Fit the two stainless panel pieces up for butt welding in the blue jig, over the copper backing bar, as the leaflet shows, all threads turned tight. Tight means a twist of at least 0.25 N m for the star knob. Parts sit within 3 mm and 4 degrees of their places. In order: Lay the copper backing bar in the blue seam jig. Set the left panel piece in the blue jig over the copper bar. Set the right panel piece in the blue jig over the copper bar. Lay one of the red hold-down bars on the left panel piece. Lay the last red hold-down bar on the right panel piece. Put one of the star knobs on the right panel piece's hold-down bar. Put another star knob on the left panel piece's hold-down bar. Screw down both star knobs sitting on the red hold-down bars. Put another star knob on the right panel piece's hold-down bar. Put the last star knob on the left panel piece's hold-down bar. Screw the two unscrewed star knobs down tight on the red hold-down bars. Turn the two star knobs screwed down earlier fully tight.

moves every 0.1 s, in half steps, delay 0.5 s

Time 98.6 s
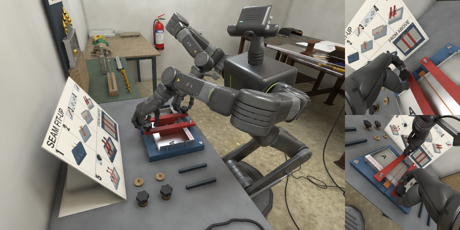C533 R517612439500600500425500434046t515517624i524577625m507578625r491540566l478539560e509540528 L478612405500600500594500535046t515484624i524423626m506423626r490460566l479460559e549557353

R499498498500424500500t500502500i500498500m499498500e461602502 L503500501500424500500t500498500i500502500m500502500e475492568
R500500500500414500500t500505500i500495500m499495500e456614481 L502498499500416500500t500495500i500505500m500506500e482484579
R503498501501404502500m500495500e458606458 L502496499500406500500i500506500
R504498499500422500500t500504500i500495500m500495500 L503496501500426500500t500495500i500506500m500506500e479526552
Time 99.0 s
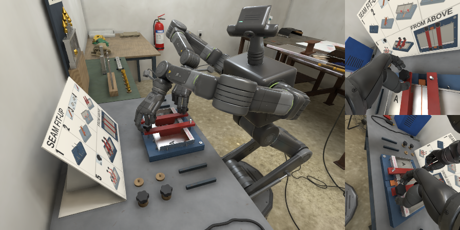C533 R517612439500600500478500403046t515517624i524577625m507578625r491540566l478539560e508549539 L478612406499600500554500584046t515484624i524423626m506423626r490460566l479460559e541556367

R503500498500462500500t500504500i500495500m500495500 L504500499500464500500t500496500i500505500m500501500
R503500498500514500500t500504500i500499500m500499500 L503498498500516500500t500496500i500501500
R503498501501562502500t500502499i500499499m500499499 L503496501500564500500i499502500m500503499e521462467
R503498501501588502500t502511498i499495499m500495498r499500498l501500498 L504496499500588500500t501493498i499505498m500506498r500499498l500500498
